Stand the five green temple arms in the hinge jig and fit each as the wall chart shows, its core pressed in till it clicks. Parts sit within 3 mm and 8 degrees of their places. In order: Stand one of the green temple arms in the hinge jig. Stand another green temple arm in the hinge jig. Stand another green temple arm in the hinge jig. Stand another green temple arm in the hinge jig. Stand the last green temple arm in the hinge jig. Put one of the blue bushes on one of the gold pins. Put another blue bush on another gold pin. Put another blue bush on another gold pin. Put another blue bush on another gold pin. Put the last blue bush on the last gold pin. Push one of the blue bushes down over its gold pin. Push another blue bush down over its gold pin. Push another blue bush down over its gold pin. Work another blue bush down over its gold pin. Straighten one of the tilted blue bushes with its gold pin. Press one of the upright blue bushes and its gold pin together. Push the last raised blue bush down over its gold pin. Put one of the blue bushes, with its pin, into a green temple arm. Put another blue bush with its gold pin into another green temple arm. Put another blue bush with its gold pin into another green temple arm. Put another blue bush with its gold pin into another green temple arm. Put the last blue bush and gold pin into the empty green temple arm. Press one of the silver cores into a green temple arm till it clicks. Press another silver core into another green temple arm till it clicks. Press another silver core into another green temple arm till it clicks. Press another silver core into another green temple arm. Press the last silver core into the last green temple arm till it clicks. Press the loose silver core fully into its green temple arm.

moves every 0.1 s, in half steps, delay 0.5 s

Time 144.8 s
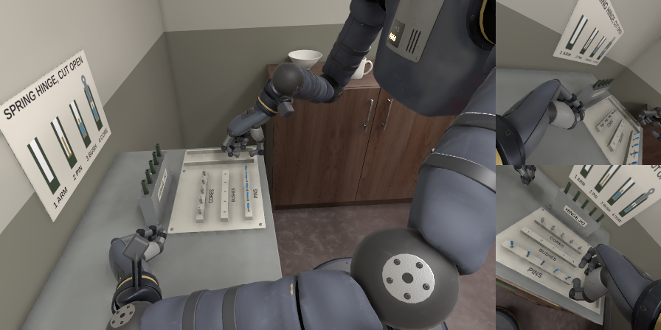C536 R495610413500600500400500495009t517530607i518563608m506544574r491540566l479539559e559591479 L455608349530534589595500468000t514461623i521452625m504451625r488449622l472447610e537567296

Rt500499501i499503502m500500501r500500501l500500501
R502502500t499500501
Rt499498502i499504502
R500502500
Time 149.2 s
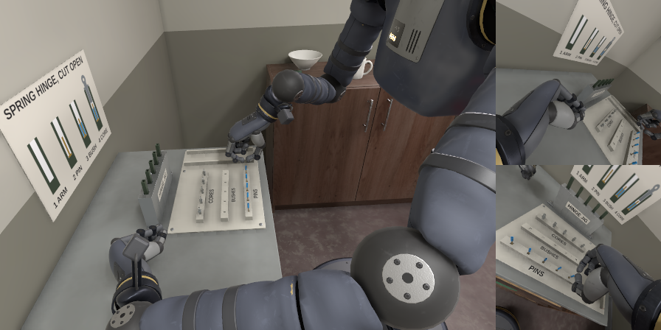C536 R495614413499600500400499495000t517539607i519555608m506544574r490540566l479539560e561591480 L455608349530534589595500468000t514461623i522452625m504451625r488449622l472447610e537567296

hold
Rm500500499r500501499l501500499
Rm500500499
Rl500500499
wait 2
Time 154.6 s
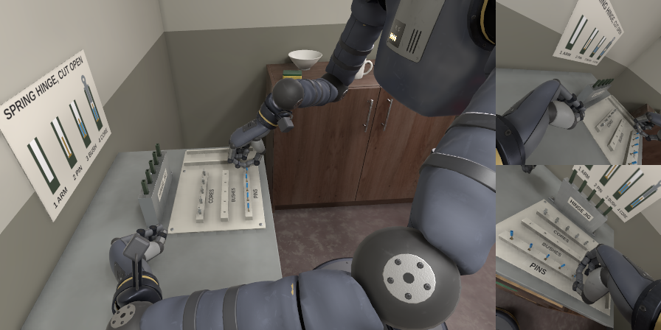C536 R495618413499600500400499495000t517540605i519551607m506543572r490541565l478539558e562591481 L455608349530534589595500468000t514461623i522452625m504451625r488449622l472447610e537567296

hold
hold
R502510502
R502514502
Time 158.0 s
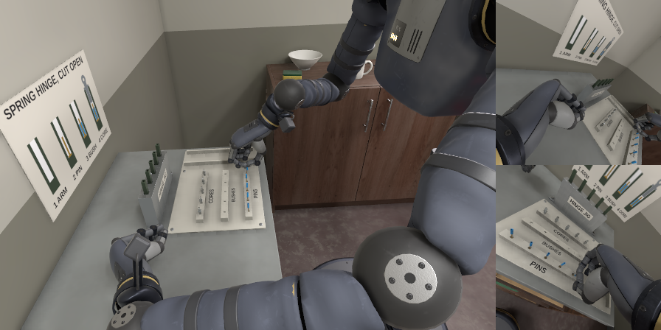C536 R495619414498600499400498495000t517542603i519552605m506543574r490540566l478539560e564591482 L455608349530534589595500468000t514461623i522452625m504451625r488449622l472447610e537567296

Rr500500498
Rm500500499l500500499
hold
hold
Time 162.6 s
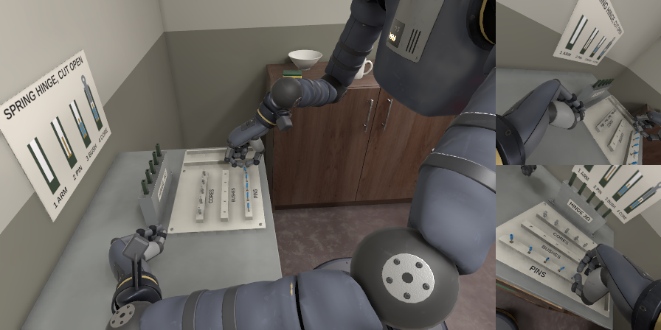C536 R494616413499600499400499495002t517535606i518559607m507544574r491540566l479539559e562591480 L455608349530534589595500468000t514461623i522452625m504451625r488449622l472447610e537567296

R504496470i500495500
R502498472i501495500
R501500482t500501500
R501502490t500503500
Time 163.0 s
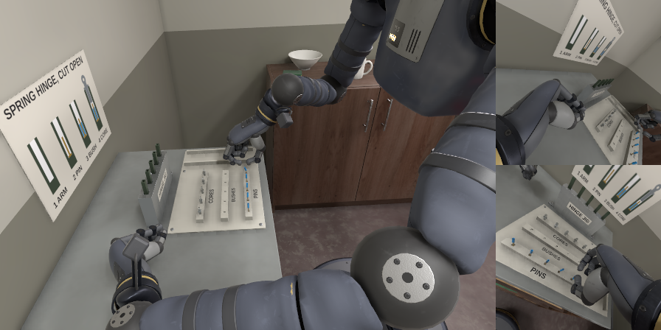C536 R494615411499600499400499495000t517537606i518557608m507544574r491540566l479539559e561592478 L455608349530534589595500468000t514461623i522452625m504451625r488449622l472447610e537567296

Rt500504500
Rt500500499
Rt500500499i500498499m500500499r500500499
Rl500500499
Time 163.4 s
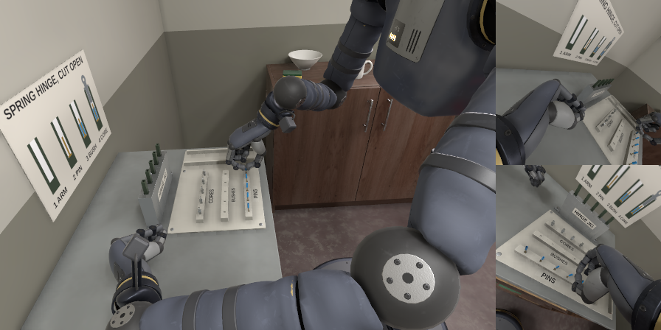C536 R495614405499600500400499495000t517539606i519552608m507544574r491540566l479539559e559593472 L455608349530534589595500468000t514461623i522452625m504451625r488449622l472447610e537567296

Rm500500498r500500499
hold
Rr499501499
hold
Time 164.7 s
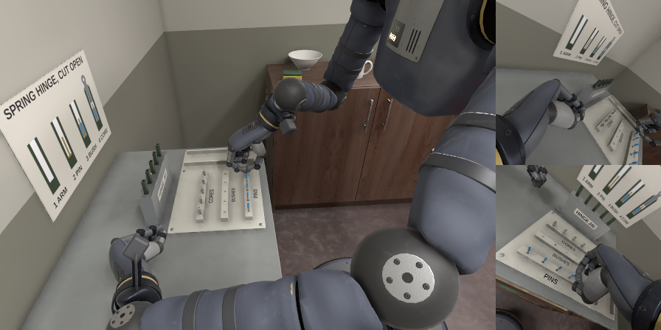C536 R495616405500600499400500495000t517539606i519551608m507544572r490540564l478539558e560594472 L455608349530534589595500468000t514461623i522452625m504451625r488449622l472447610e537567296

hold
hold
R500504500
hold
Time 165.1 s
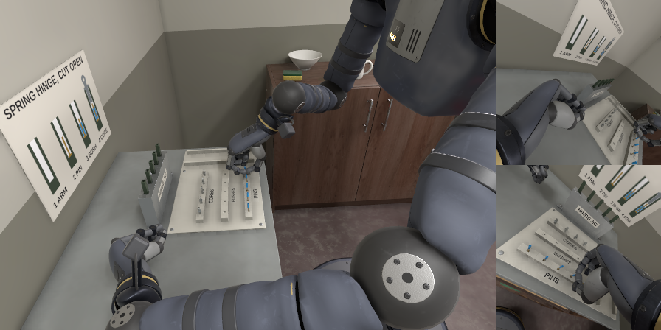C536 R495617405500600500400500495000t517539606i519551608m507544572r490540564l478539558e560594472 L455608349530534589595500468000t514461623i522452625m504451625r488449622l472447610e537567296

hold
hold
hold
R500506502
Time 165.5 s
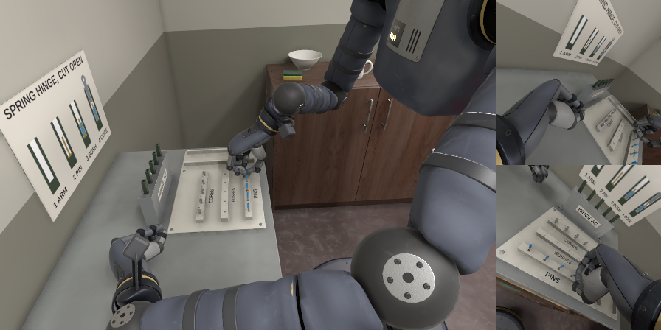C536 R495618404500600500400500495000t517539606i519551607m507544572r490540564l478539558e560594472 L455608349530534589595500468000t514461623i522452625m504451625r488449622l472447610e537567296

R500508502
R502510502500500500500
R502512502
hold
hold
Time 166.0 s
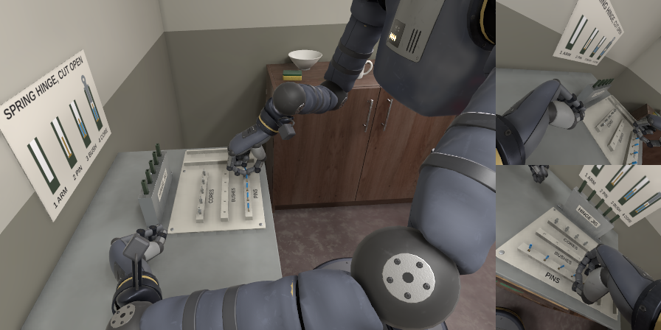C536 R495618404500600500400500495000t517539606i519551607m507544572r490540564l478539558e560594472 L455608349530534589595500468000t514461623i522452625m504451625r488449622l472447610e537567296

R500514502
R500516502
R502516504
R502518504
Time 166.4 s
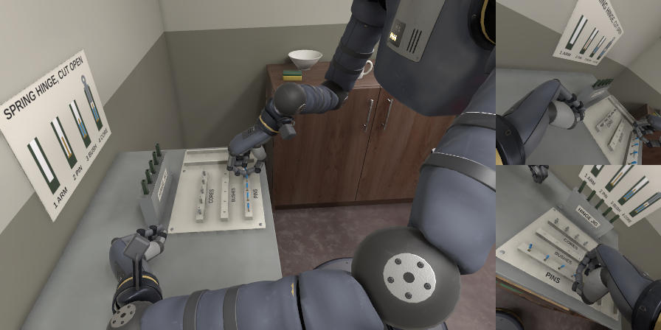C536 R495618404500600500400499495000t517539605i519551607m507544572r490540564l478539558e560594472 L455608349530534589595500468000t514461623i522452625m504451625r488449622l472447610e537567296

hold
hold
hold
R502518502
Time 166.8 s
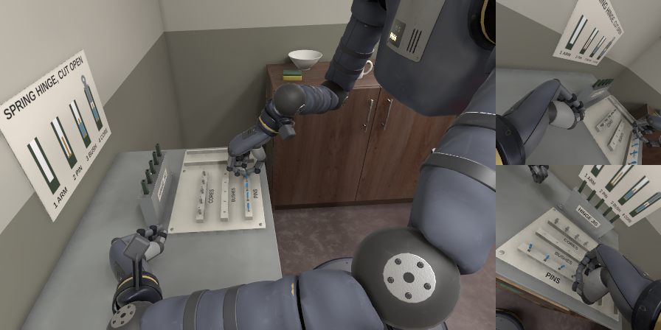C536 R495618405499600499400499495000t517539605i520551606m507544572r490540564l478539558e561594472 L455608349530534589595500468000t514461623i522452625m504451625r488449622l472447610e537567296

R502522504
R502522504
hold
hold
R500522504
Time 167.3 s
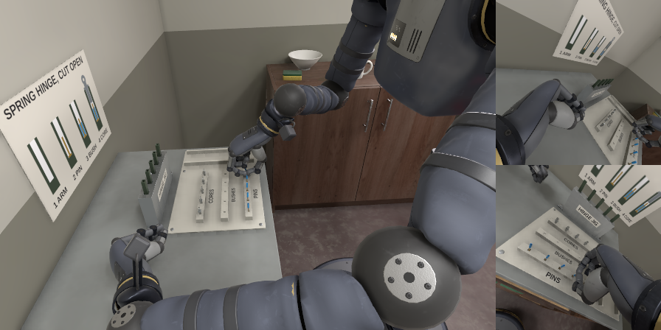C536 R495618404499600499400499495000t517539604i520551606m507544572r490540564l478539558e561594472 L455608349530534589595500468000t514461623i522452625m504451625r488449622l472447610e537567296

R502524504
R502526504
R502528504e500498508
hold
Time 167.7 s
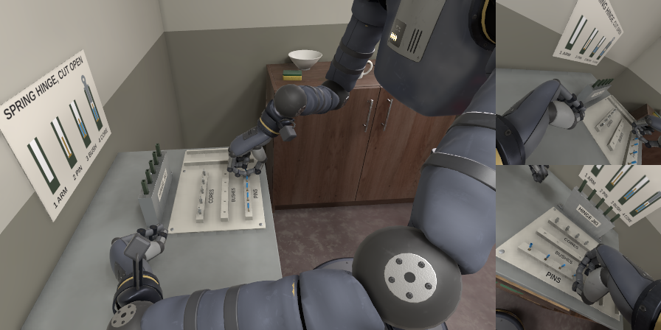C536 R495619404499600499400499495000t517539604i520551606m507544572r490540564l478539558e561594472 L455608349530534589595500468000t514461623i522452625m504451625r488449622l472447610e537567296

R500528504 Li500498500
hold
hold
hold
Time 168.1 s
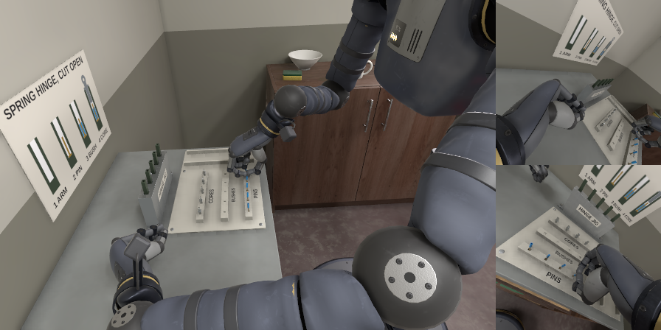C536 R495619404499600499400499495000t517539604i520551605m507544572r490540564l478539558e561594473 L455608349530534589595500468000t514461623i522452625m504451625r488449622l472447610e537567296

R502528504t500497503i499503503m500500501r500500502l501500501
R504530504r500500501
R504532504l501500500
Rm500500499r500500499l500500499
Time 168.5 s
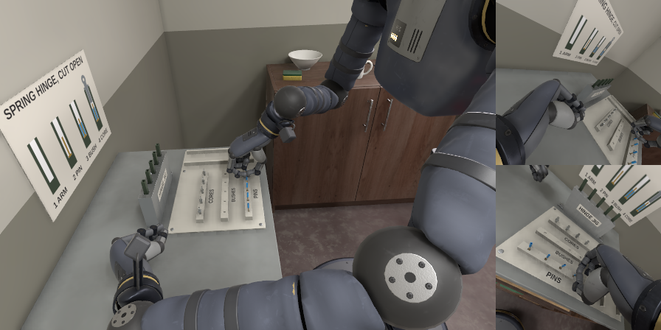C536 R495620404499600499400499495000t517539603i520551605m507544572r490540564l478539558e560593473 L455608349530534589595500468000t514461623i521452625m504451625r488449622l472447610e537567296

R502528504t501497504
hold
hold
R502528504
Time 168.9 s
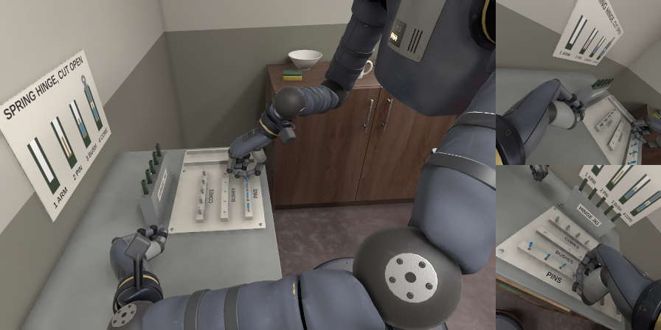C536 R495620404499600499400499495000t517539602i520551604m507544573r490540565l479539559e561593473 L455608349530534589595500468000t514461623i521452625m504451625r488449622l472447610e537567296

R502530504
R504532504 Li501497500
R504534504
hold
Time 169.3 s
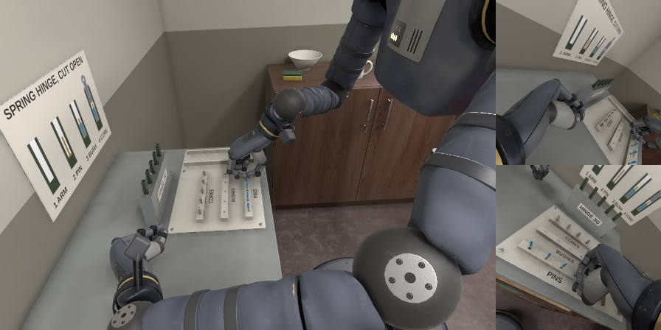C536 R495621404499600499400499495000t517539602i520551604m507544572r490540564l479539558e561594473 L455608349530534589595500468000t514461623i521452625m504451625r488449622l472447610e537567296

R502534506
hold
hold
hold
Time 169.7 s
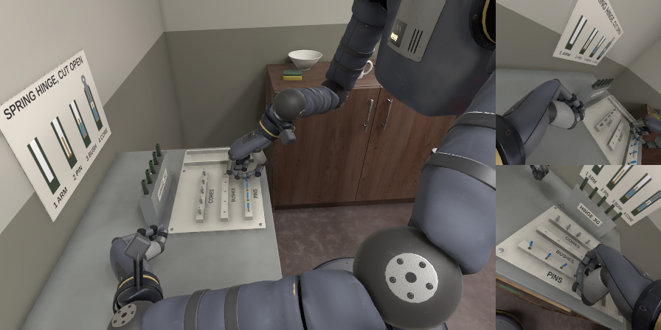C536 R495621404498600499400498495000t517539602i520551603m507544572r490540564l479539558e561594473 L455608349530534589595500468000t514461623i522452625m504451625r488449622l472447610e537567296

R504534506
R504536506
R504538506 Li500498500
R504540506
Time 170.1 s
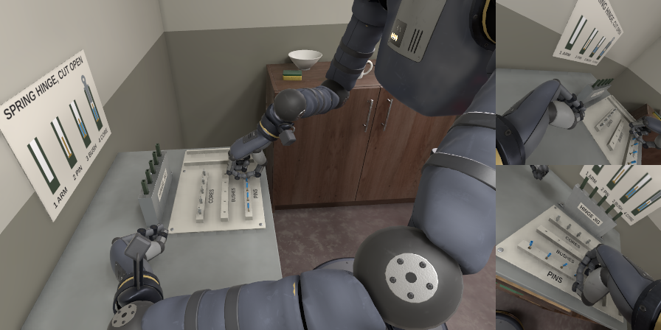C536 R495621404498600499400498495000t517539602i520551603m507544572r490540564l479539558e561594473 L455608349530534589595500468000t514461623i522452625m504451625r488449622l472447610e537567296

hold
R504542506
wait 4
R504540508
hold
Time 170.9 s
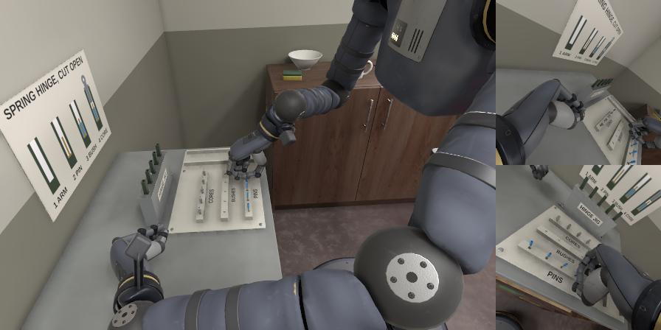C536 R495622404498600498400498495000t517539601i520551602m507544572r490540564l479539558e561594474 L455608349530534589595500468000t514461623i522452625m504451625r488449622l472447610e537567296

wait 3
R504534506
R502528504
R502522504
R502516502
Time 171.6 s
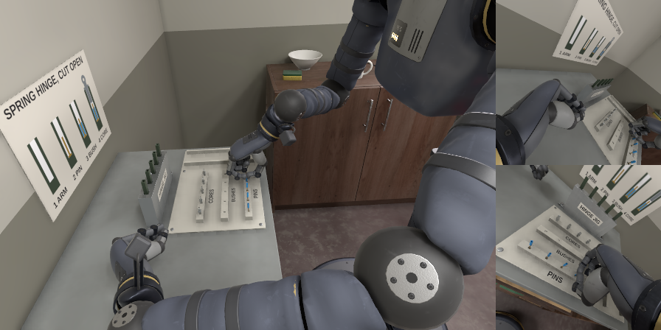C536 R495622404498600498400498495000t517539601i520551602m507544572r490540564l479539558e561593474 L455608349530534589595500468000t514461623i522452625m504451625r488449622l472447610e537567296

R502512502
R500508500
R500506500
R500504500
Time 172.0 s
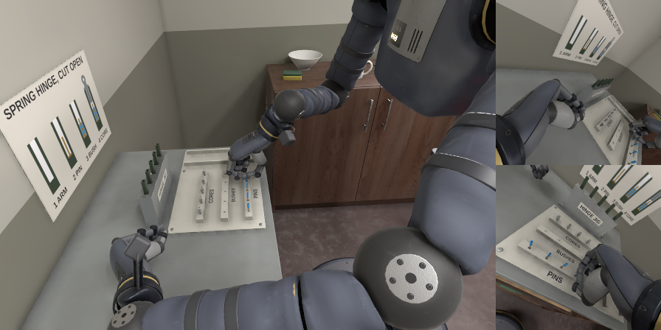C536 R495621404499600499400499495000t517539602i520551603m507544572r490540564l479539558e561594473 L455608349530534589595500468000t514461623i522452625m504451625r488449622l472447610e537567296

hold
hold
Rt500498502
hold
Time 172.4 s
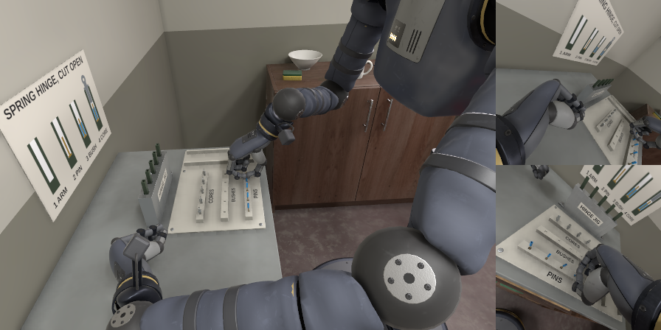C536 R495621404500600500400500495000t517539604i519552605m507544572r490540564l479539558e561594473 L455608349530534589595500468000t514461623i522452625m504451625r488449622l472447610e537567296

hold
R500500500 L500500500
hold
Ri500499500
hold
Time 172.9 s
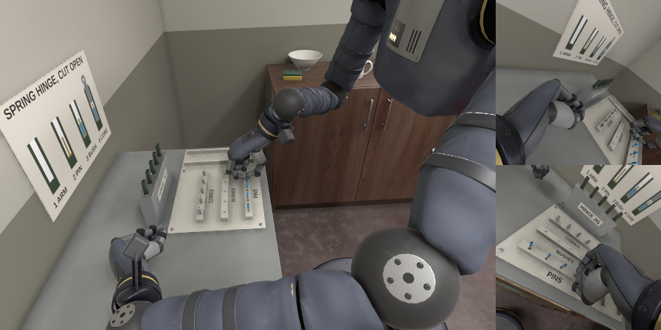C536 R495621404500600500400500495000t518539604i519553608m507544572r490540564l479539558e561594472 L455608349530534589595500468000t514461623i522452625m504451625r488449622l472447610e537567296

hold
R500498500
R500494500
R500492500i500502500
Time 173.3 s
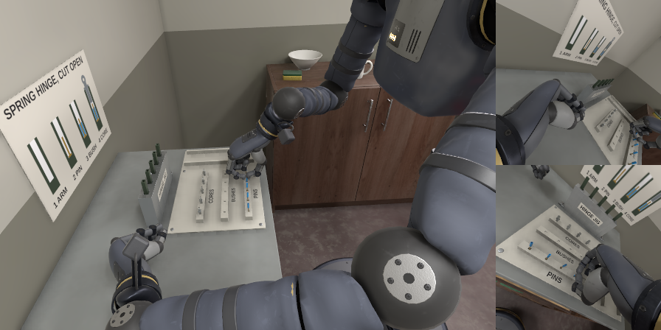C536 R495620404500600500400500495000t518538605i519553608m507544572r490540564l479539558e560594472 L455608349530534589595500468000t514461623i522452625m504451625r488449622l472447610e537567296

R500492500t500497501i499505500m499500501r500500501l500500501
R500492500i499507500m499500502r500500502
R502492502t500497500i499506500l500500501
Rm500500501
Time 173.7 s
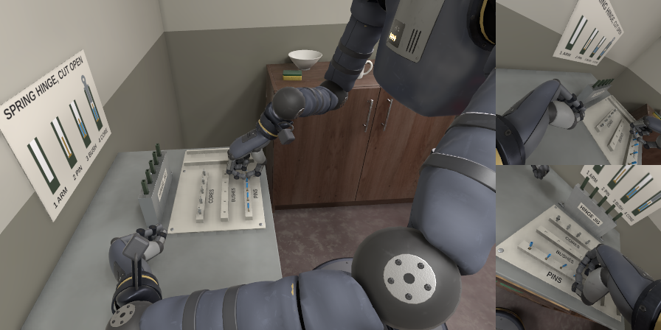C536 R495620404500600500400500495000t518537605i519553608m507544572r490540564l479539558e560594472 L455608349530534589595500468000t514461623i522452625m504451625r488449622l472447610e537567296

Rt500499500
Rt500504500i501496500
hold
Rt500504500i500495500
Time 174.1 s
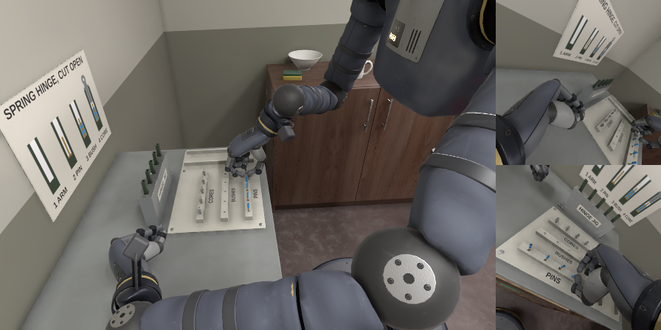C536 R495618404500600500400500495002t518534606i518559608m506544574r490540566l479539559e560594472 L455608349530534589595500468000t514461623i522452625m504451625r488449622l472447610e537567296

Ri500495500
Ri500495500
Rt500501500
Rt500503500
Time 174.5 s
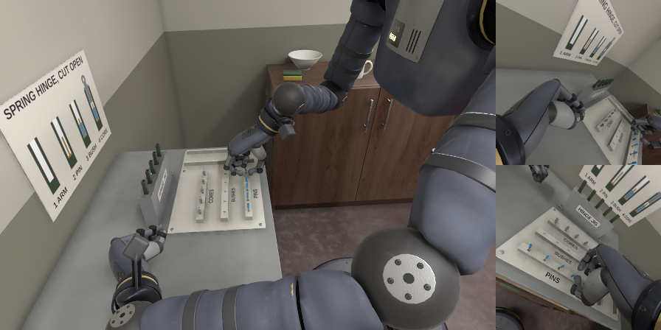C536 R495618405500600500400500495000t518536606i519558608m506543574r490540566l479539559e560594472 L455608349530534589595500468000t514461623i522452625m504451625r488449622l472447610e537567296

Rt500504500
R500502500t500504500
Rt500500499i500498499r500500499
Rm500500499l500500499
